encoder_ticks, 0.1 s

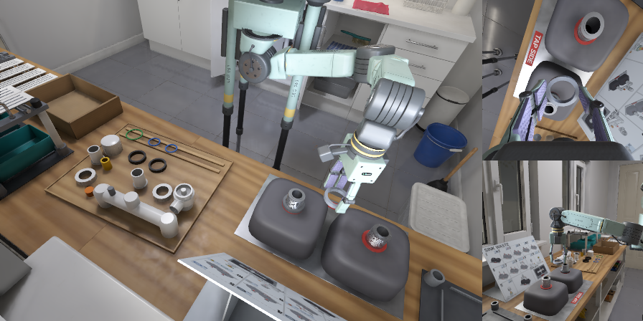R joints -81 106 79 87 74 102 65, 665 309 191, 0 -1 -100, 96 26 -1, 56. Torso joints 610. Base. Camera 1087 167 659, -68 -15 -72, -29 95 7
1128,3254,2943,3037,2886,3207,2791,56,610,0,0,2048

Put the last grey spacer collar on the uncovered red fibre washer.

1152,3250,2981,2909,2919,3200,2905,50,610,0,0,2048
